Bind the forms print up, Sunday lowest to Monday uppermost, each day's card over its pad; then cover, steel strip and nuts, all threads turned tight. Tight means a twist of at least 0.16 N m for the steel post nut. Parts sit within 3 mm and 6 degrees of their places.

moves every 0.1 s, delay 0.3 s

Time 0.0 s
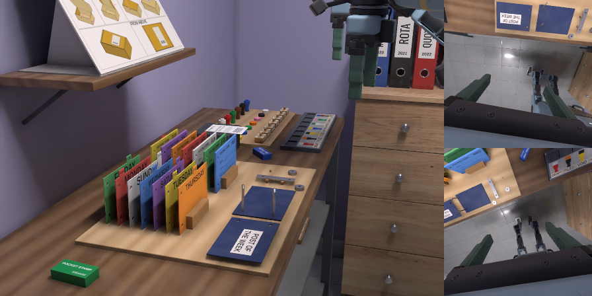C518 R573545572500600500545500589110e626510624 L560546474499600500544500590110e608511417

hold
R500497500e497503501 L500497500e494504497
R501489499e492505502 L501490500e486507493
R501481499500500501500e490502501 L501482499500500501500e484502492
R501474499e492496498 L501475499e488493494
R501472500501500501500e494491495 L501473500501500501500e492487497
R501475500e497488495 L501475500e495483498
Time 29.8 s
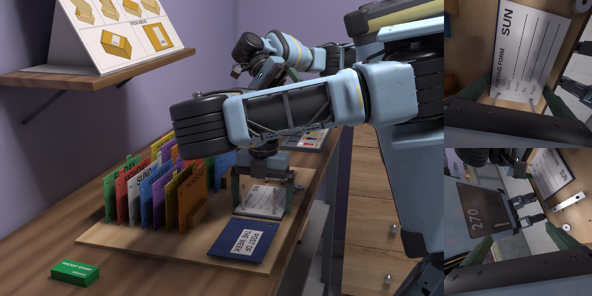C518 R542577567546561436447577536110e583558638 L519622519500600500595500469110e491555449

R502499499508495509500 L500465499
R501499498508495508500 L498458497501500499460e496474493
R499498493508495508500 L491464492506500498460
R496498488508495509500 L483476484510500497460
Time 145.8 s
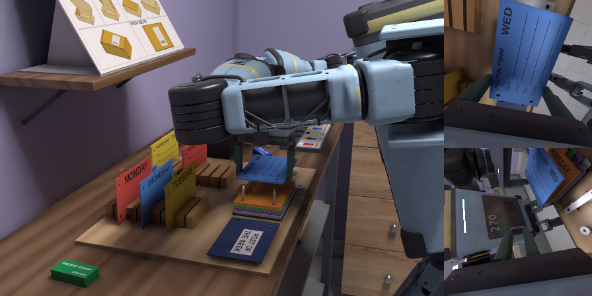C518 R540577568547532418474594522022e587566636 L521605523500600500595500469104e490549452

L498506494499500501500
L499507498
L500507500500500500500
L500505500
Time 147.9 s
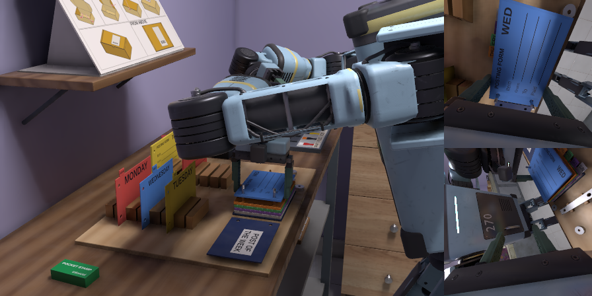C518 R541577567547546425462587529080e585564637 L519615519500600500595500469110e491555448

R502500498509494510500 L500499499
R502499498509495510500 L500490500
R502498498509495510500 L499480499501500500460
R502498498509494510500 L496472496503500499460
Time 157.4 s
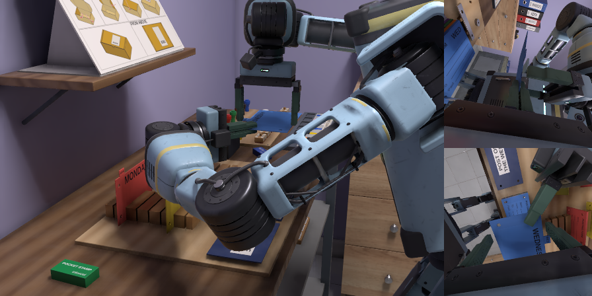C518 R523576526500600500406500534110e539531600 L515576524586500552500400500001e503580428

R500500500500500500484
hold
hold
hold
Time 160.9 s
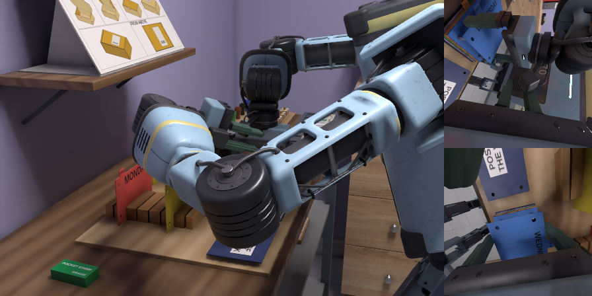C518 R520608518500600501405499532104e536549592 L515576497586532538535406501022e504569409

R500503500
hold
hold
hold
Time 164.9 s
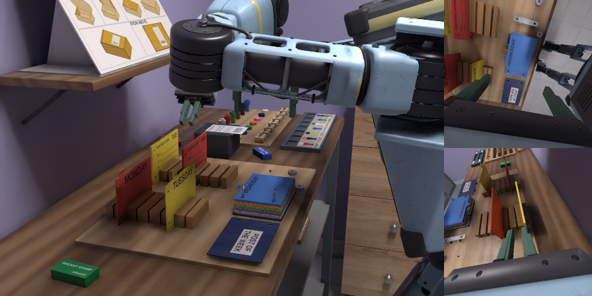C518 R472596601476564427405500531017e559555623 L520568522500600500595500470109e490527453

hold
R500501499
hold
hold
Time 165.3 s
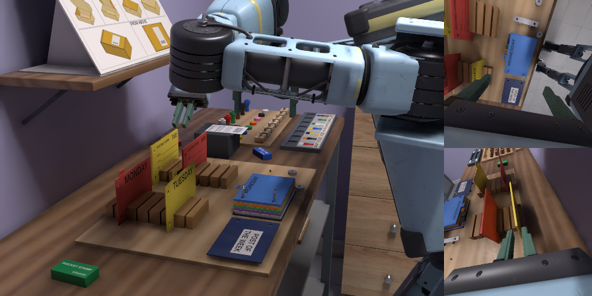C518 R469597601476564427405500532017e557555621 L521568522500600500595500469109e490527453

hold
R498506494
R496512487
R494517481501500499500
R494518480
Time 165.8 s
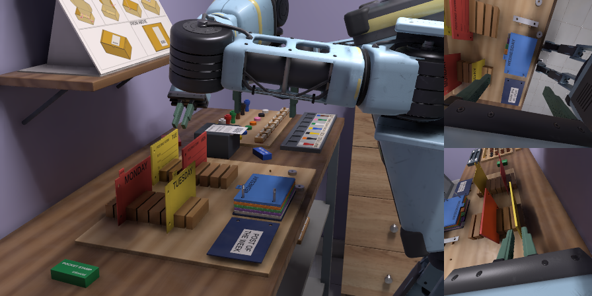C518 R469599599476564427405500532017e556556620 L521568522500600500595500470109e490527453

R496513485
R498506493
R499502498
hold
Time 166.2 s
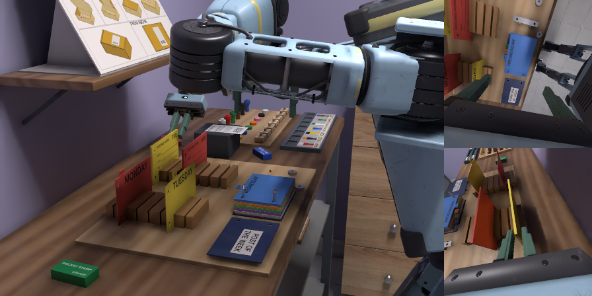C518 R467605592477565428405501532017e554560617 L521568522500600500595500470109e490527453

R500500500
R500500500500500500483
hold
hold
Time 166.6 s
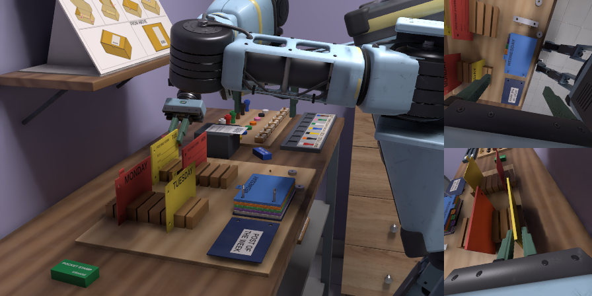C518 R466606591476565428405501532017e554560617 L521568522500600500595500470109e490527453

hold
R501497501
R501485503
R501472505e504486511
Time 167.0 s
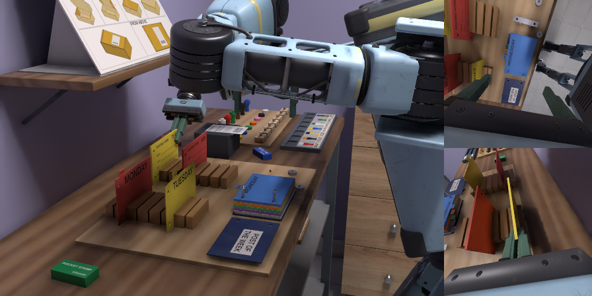C518 R466606591476565428405501532005e554560617 L521568522500600500595500470109e490527453

R502468507e505483512
R502473506e504487508
R501483503e502492503
hold
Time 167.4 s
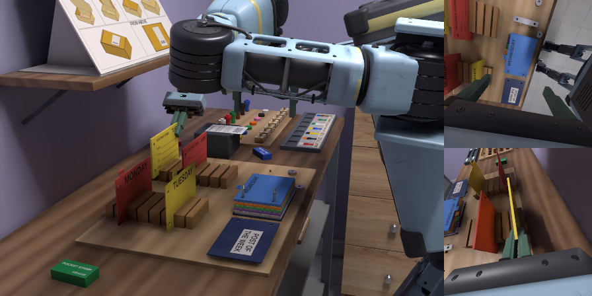C518 R467598593476565428405501532004e556555620 L521568522500600500595500470109e490528453

R500500500
hold
hold
hold
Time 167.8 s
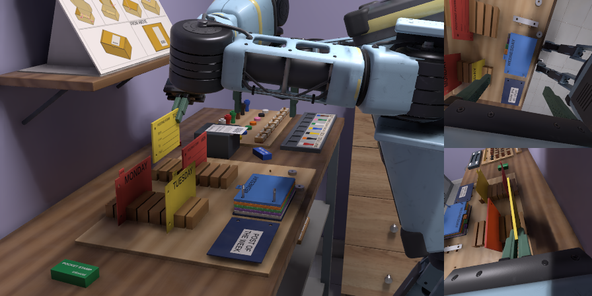C518 R467592594476565428405501532004e556553621 L521568522500600500595500469109e490528453

R503494507
R506487516
R508478528
R511472535
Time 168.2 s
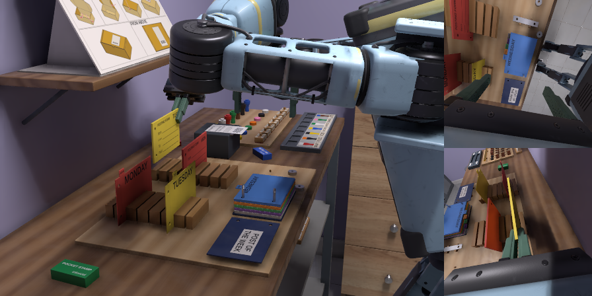C518 R468591595476565428405501532004e556553622 L521568522500600500595500470109e490528453

R513470537
R514472534500500499500
R518480520498500494500
R524490505497500489500
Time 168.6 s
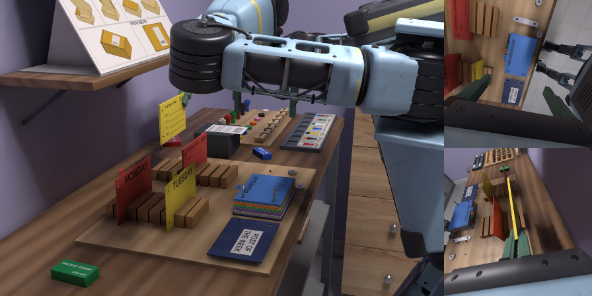C518 R473580609476565428405501532004e559547625 L521568522500600500595500470109e490527453

R528498493495500486500e514500512
R531501486494500484500e516503513
R532502483494499482500e515505511
R532503483494499482500e514506509
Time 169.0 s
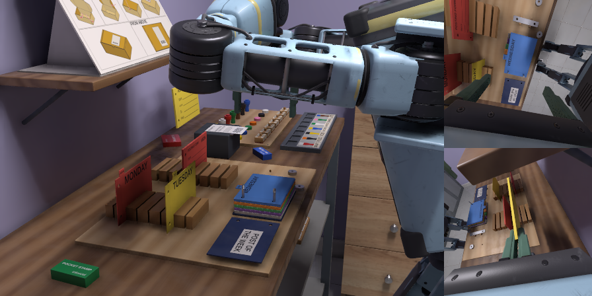C518 R483575613485564425406515532004e563544629 L521568522500600500595500470109e490527453

R531502483494500482500
R531501484494500482500
R532504484494499482500
R531502484494499483500
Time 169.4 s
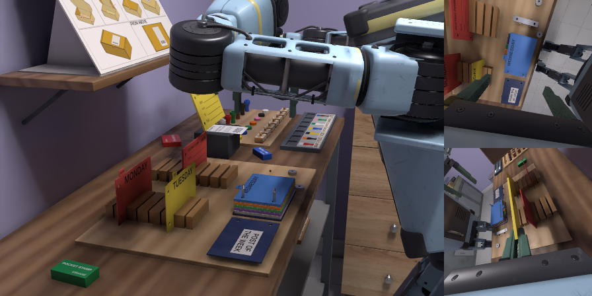C518 R496575605502559419414542529004e570547633 L521568522500600500595500469109e490527453

R531501484494500482500
R530501483494500482500e515504507
R527501479494499483500
R522501475495500483500
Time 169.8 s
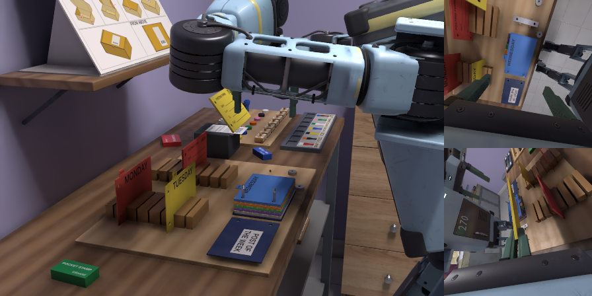C518 R510576598517549414429567524004e577551636 L521568522500600500595500470109e490527453

R516501468495500482500
R510500462494500482500
R507500459494499483500e492509494
R506500459494500483500
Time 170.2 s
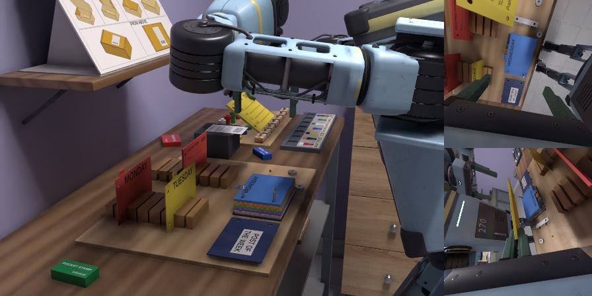C518 R520577586528535411450585517004e581553638 L521568522500600500595500470109e490527453

R506500459494500483500e492517491
R506500459494500483500e494525489
R506500459495500483500e495529487
R506500461495500483500e496531485
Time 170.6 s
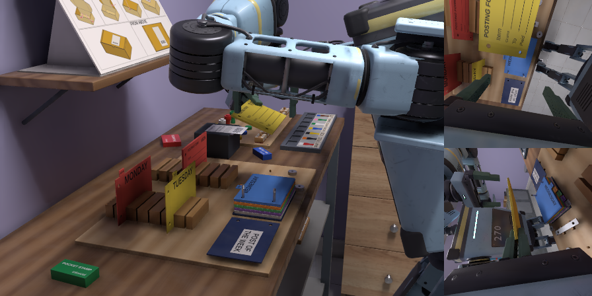C518 R523577568536518408474596509004e577559635 L521568522500600500595500470109e490527453

R504499471495500487500e498526486
R502500482497500492500e500519490
R501500492e500510495
hold
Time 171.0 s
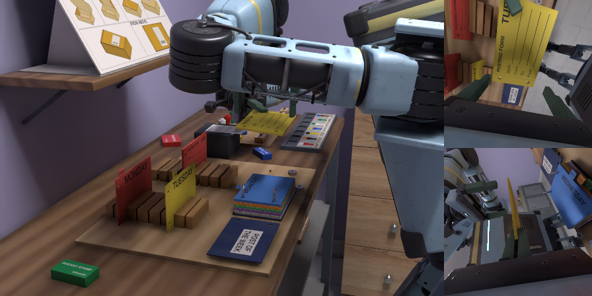C518 R525577551538502408497600501004e575571629 L521568522500600500595500470109e490527453

hold
R500500500
hold
hold
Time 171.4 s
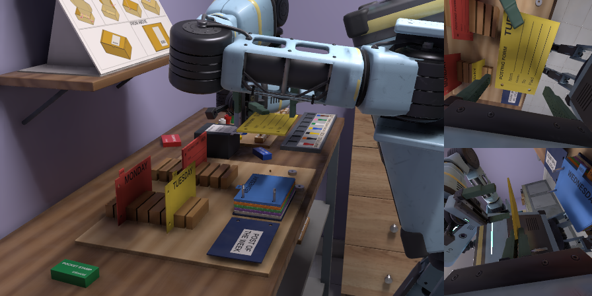C518 R525577549538500408500600500004e575574627 L521568522500600500595500470109e490528453

L500505501
L501510502500499500500
L501514502
L500515501500499500500
L500515500
L500513500
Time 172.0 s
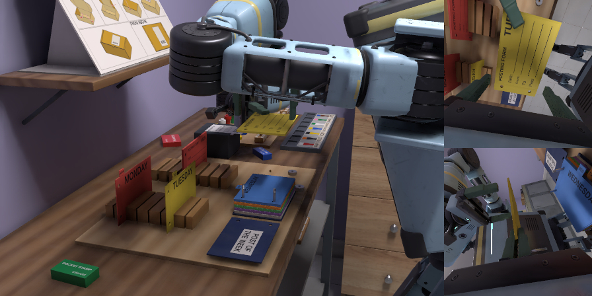C518 R525577549538500408500600500004e575574627 L521571523500600500595500470109e490530454

L500508500
L500502500
hold
L500500500500500500484
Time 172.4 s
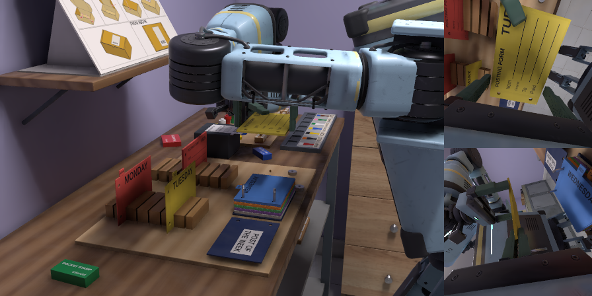C518 R525577549538500408500600500004e575574627 L521577523500600500596500471109e490533454

L500500500
hold
hold
R500500500499501500518
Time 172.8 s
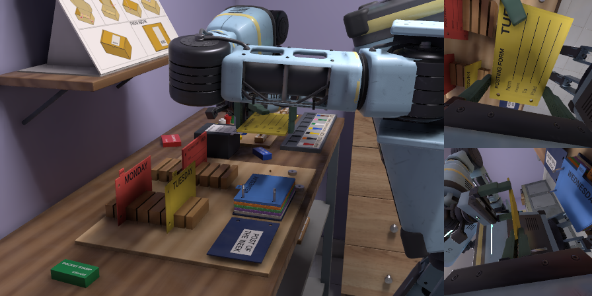C518 R525577549538500408500600500004e575574627 L521577523500600500596500471104e490533454

hold
R500500500500500500500
hold
R499500501
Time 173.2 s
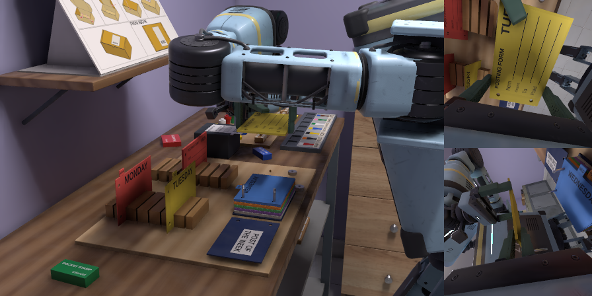C518 R525577549538500407500600500022e576574627 L521577523500600500596500471104e490533454

R496500509e500503498
R493500518e500505497 L500501500
R493501526501499501500 L500507500
R497500530503498503500 L500515500
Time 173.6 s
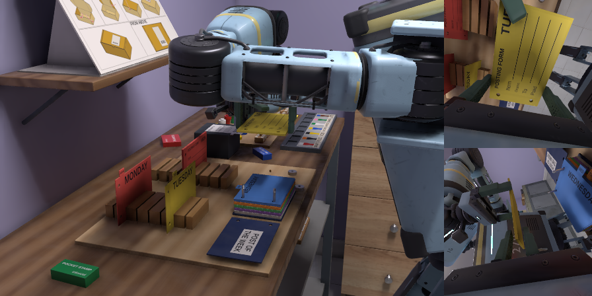C518 R524577552538500408500600500022e575574627 L521577523500600500596500471104e490533454

R510500525507496507500 L500529500
R524500517510494510500 L500542500500501500500
R531500513511493512500 L501546500
R531500512511493512500 L500541500501501500500e502521497
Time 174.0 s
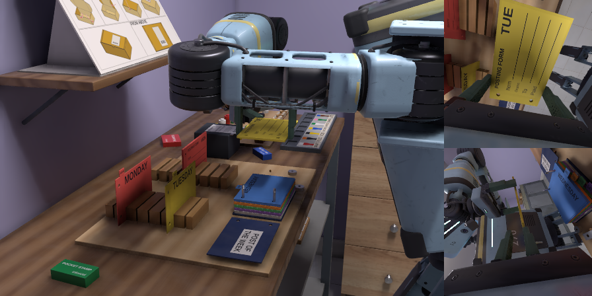C518 R524577562541507409494600505022e577572629 L521585523500600500596500471104e490537453

R526500509509494510500 L500529500
R519500507506495507500 L500517500
R510501504503497504500 L500509500
R503500501
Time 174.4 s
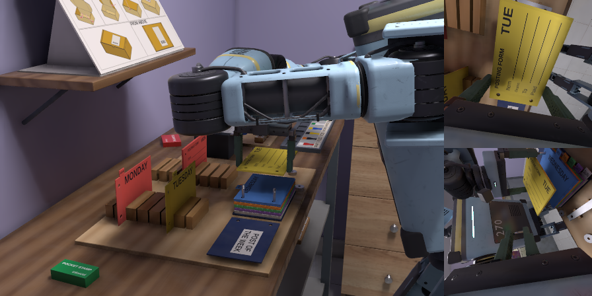C518 R537577567546529416477595520022e585566635 L521602523500600500595500469104e490547452

hold
R500500500
hold
hold
hold
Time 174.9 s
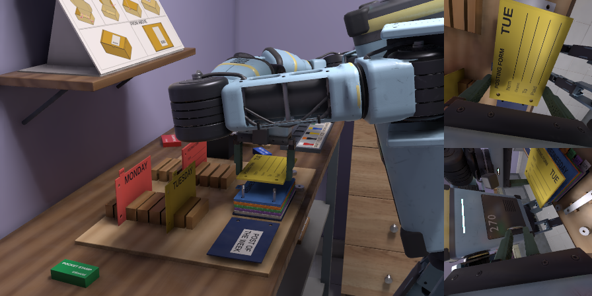C518 R540577568547533418473594522022e587565636 L521604523500600500595500469104e490548452

L498500494
L497501489
L497504490
L498506494
L499507497
L500507499
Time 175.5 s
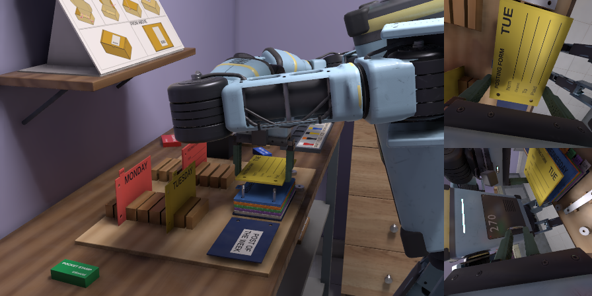C518 R540577568547532418473594522022e587565636 L520605520500600500595500469104e490548449

L500505500
L500503501
hold
hold
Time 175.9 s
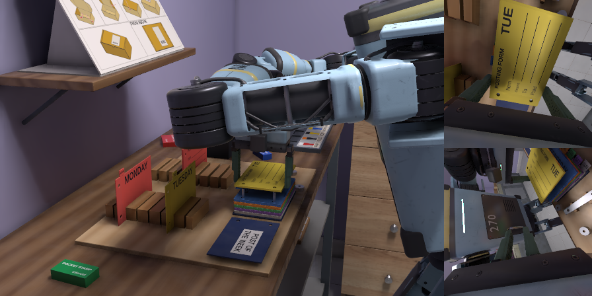C518 R540577568547532418473594522022e587565636 L519608518500600500595500469104e490550448

hold
R500500499502499502540 L500507500
R501500499504497504540 L500514500
R502500498507496507540 L500513499
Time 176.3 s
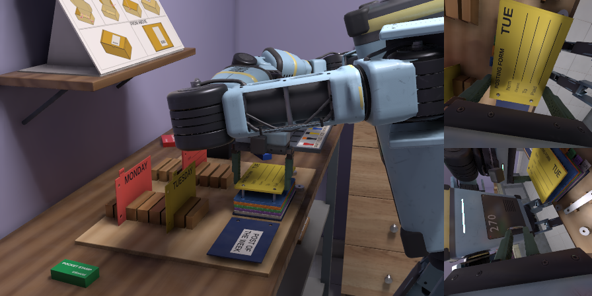C518 R540577568547532418473594522022e587565636 L519609519500600500595500469104e490550448

R502499497509495510540 L501507500500500500510
R502499497509494511540 L500503500
R503499498509494511536
R503499498510494511500
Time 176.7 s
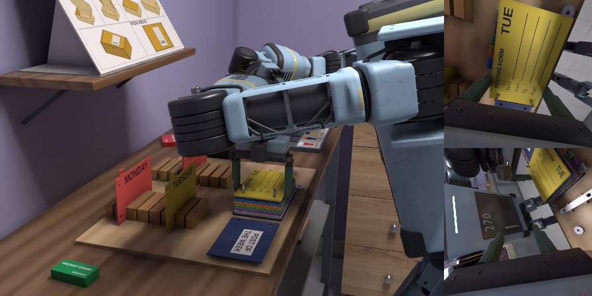C518 R540577567548545425462588529074e585563636 L519613519500600500595500470105e491553448

R502499498510494510500 L500498500
R502499497509494510500 L500490500
R502499497509495511500e494489501 L499481499500500500460
R501498497510495511500 L495475495503500499460
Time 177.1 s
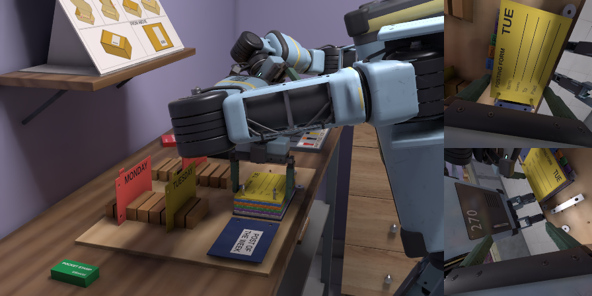C518 R541577566546563437446576537110e582560636 L519613519500600500595500470110e491553448

R500498496510494510500 L490474489507500497460e498486470
R496497487509494510500 L482480481512500496460
R492497478509494510500 L475489476516500495460
R488496471510494511500 L473494474517500494460
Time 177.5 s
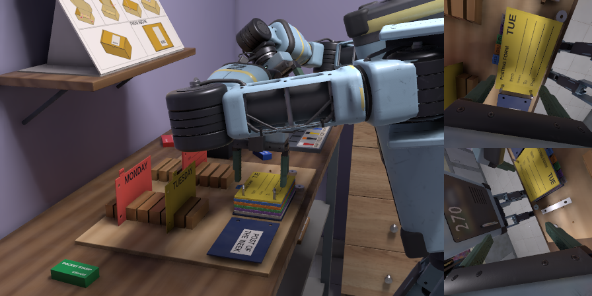C518 R542576565539578452431560541110e578555636 L517603516502600505595500470077e490548441

R485495467510494511500 L473494473517500494466
R485495466509494511500e462483473 L474493474518500495500
R485495466509494511500e465473474 L474492474518500495500
R484495466509495510500e467472470 L473492473517500494500
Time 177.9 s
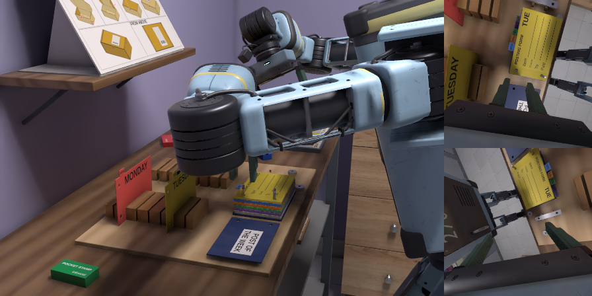C518 R537574553529590468419541542110e564552628 L505599505510595530595499469020e496550412

R484495466509495510500 L473492473517501494500
R484494466509494511500e471476463 L473492474518501495500
R485495467509494511500e475469463 L473493474517500495500
R485495469509495510500e479470464 L470492477515500496500
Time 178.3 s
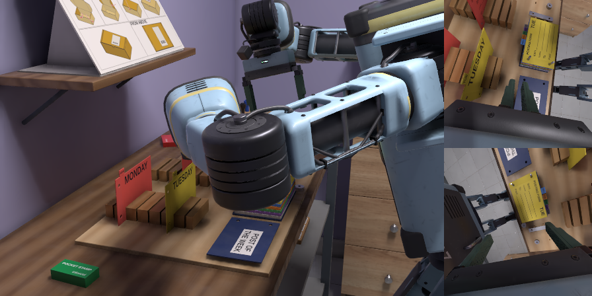C518 R528572536515598486410519539110e548541615 L492595492519580556595499469014e509550392

R487496473507495509500e484479466 L467495482513500496500
R491497483504497506500 L462500491508500497500
R496498492502499503500 L461504501
L472507507
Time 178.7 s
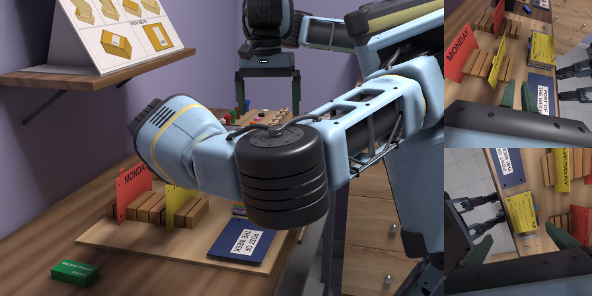C518 R522570523501600499405502532110e539529599 L478593482524565572595500469014e515551385

L486507508
R500499500 L495505506
L499503503
R500500500 L500501501
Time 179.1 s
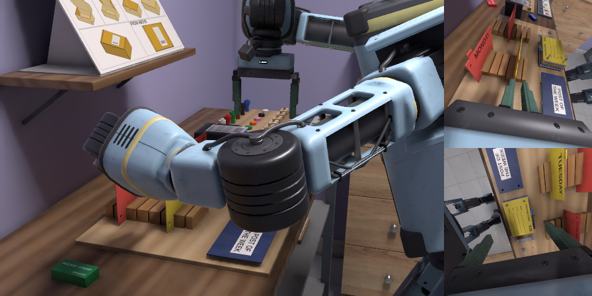C518 R521569522500600500405500532110e537528596 L467595485524564573595500469014e510555392

hold
hold
hold
hold
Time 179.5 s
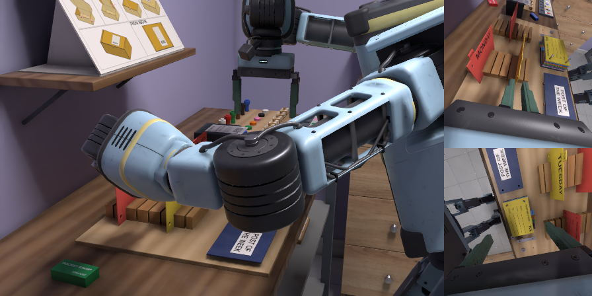C518 R521569522500600500405500532110e537528596 L467596486524564573595500469014e509555392

L502505506
L505510513e496502505
L506515518
L506517520500500501500
L505514516499499501500
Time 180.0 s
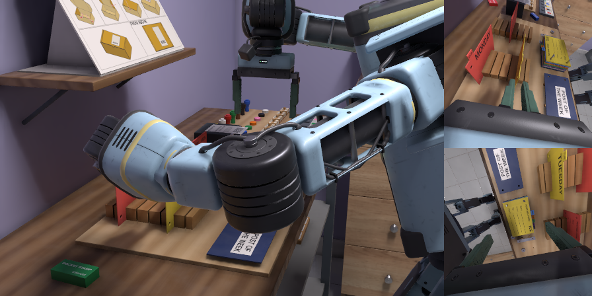C518 R521569522500600500405500532110e537528596 L468598488524564573595500469014e508556393

L503509510
hold
hold
L500500500500500500486
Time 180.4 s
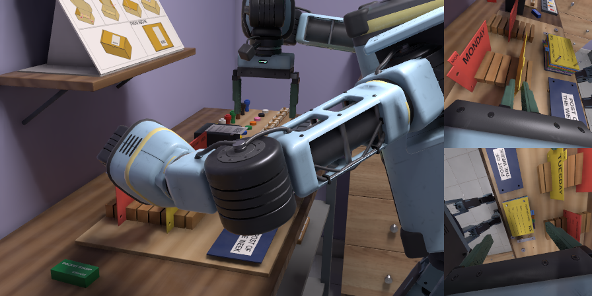C518 R521569522500600500405500532110e537528596 L470604495523565572595500469014e507559397

hold
hold
hold
L500498500
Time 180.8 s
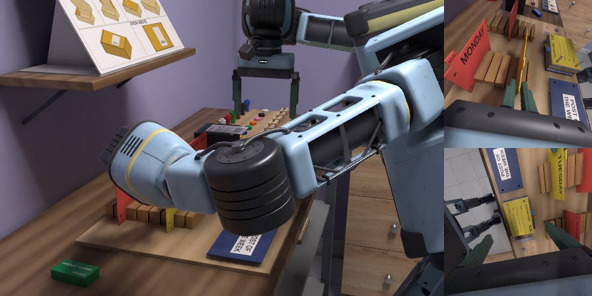C518 R521569522500600500405500532110e537528596 L471604495523565572595500470002e507559397

L500486500
L500473500
L501468500
L500472500e498487498
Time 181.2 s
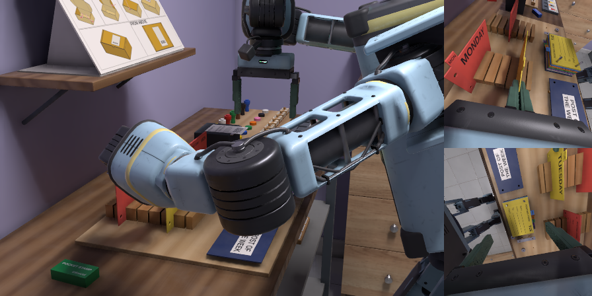C518 R521569522500600500405500532110e537528596 L470602495523565572595500470001e506558397

L500484500
L500495500
hold
hold
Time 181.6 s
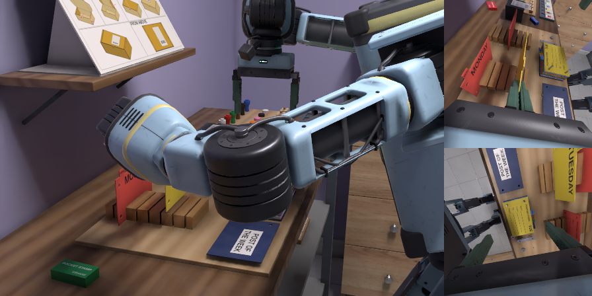C518 R521569522500600500405500532110e537528596 L471590495523565572595500470001e506553396

hold
L504499500499500497500
L508497500498500492500
L512495501496500488500
L516494501495500484500
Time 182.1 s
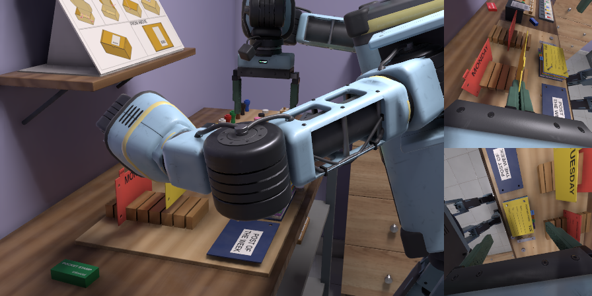C518 R521569522500600500405500532110e537528596 L471590495524565572595498470001e506553396

L518493500495500482500
L518492500495501482500
L518492500494501483500
L518492500494500483500
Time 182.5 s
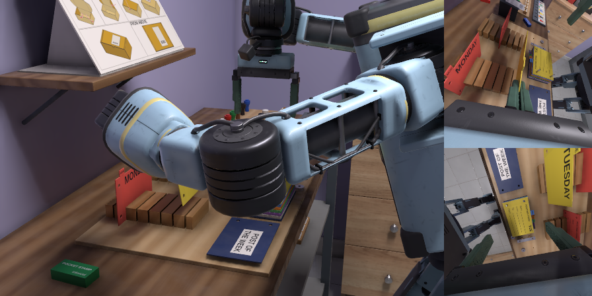C518 R521569522500600500405500532110e537528596 L478588495539563567592475471001e504553398

L518492500495500482500e497497504
L518492500495500482500
L517491500494500482500
L517492501494500482500
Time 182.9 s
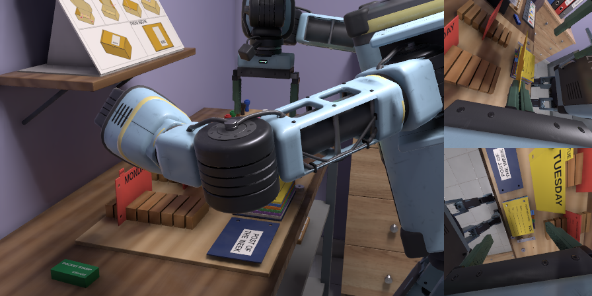C518 R521569522500600500405500532110e537528596 L486584495555556562582449474001e503552401

L517492503495500483500
L518493505495501483500
L518494513495501482500
L518496521495500482500
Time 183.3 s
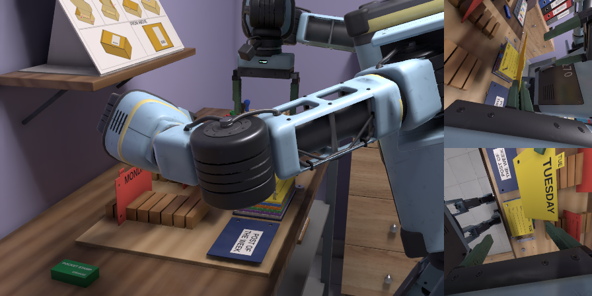C518 R521569522500600500405500532110e537528596 L494580496568544558565427479001e502553403

L518497525494500483500
L518497526494500483500e495516520
L518496527495500483500e498524522
L518497527495500482500e501529523
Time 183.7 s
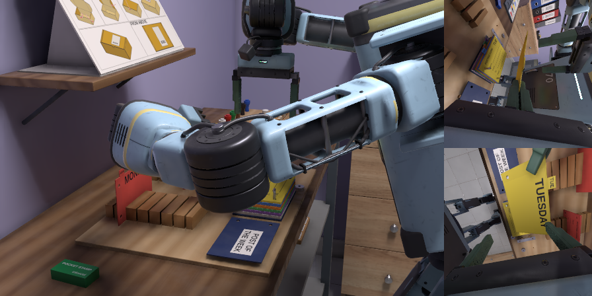C518 R521569522500600500405500532110e537528596 L502578504579529554543411486001e499557409

L517497528495500483500e503530523
L517497527495500483500e505530523
L515497523496499485500e507526520
L511497518497499489500e507521515
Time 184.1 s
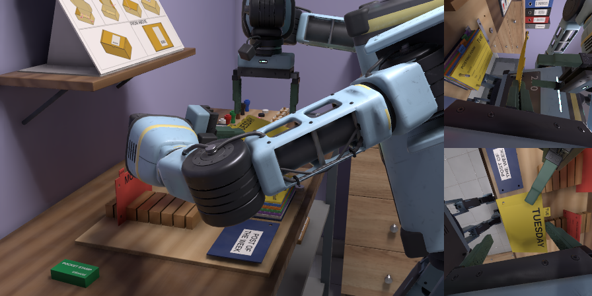C518 R521569522500600500405500532110e537528596 L510577516585512552518402494001e499569420

L506498510498500494500e504512509
hold
hold
hold
